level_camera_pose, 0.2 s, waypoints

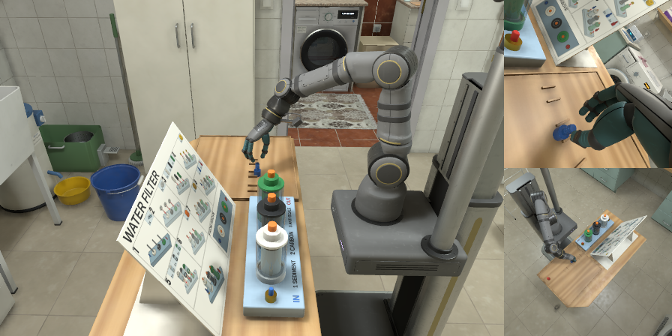R 16 607 997, 0 100 0, -90 0 -44, 23, tips 12 22 105, 20 57 105, 5 57 105. Base. Camera 684, 0 55 84, 100 0 0
R504652499500600500410500456023t500500500i500500500m500500500 B500500500

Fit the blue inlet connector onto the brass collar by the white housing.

R504655499500600500410500456024i499500499m500500499 B500499500
